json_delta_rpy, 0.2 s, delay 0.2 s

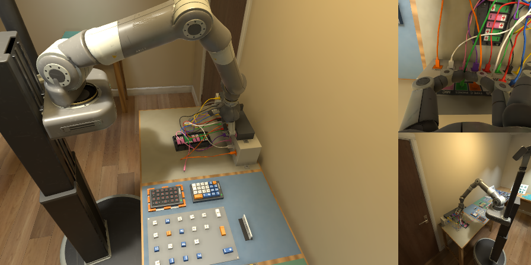R 650 -8 950, 7 7 -100, 12 99 7, 0, tips 0 -12 159, 30 126 156, 0 8 161, -30 122 159. Base. Camera 149 -727 1716, 33 66 -68, 92 -39 7

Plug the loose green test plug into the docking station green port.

{"arm": {"position": {"x": 8.2, "y": -1.9, "z": 1.1}, "rotation": {"roll": 0.0, "pitch": -0.3, "yaw": -0.1}}}
